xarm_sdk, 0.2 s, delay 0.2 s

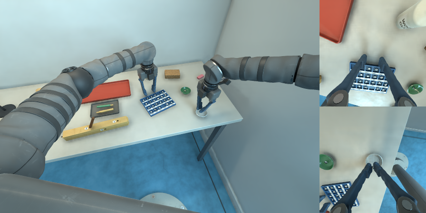R 571 -123 45, 0 0 -100, -76 -65 0, 5. L 673 175 22, -1 0 -100, 65 -76 0, 40. Camera 95 13 620, 62 11 -78, 17 -99 0
right.set_servo_cartesian([570.6, -122.7, 44.6, -179.8, 0.1, -49.6])
right.set_gripper_position(37)
left.set_servo_cartesian([673.4, 175.2, 22.4, -179.8, 0.6, 40.4])
left.set_gripper_position(273)

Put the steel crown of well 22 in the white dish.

right.set_servo_cartesian([572.0, -130.6, 38.6, -180.0, 0.0, -49.6])
right.set_gripper_position(42)
left.set_servo_cartesian([674.3, 175.3, 20.4, -180.0, 0.1, 40.4])
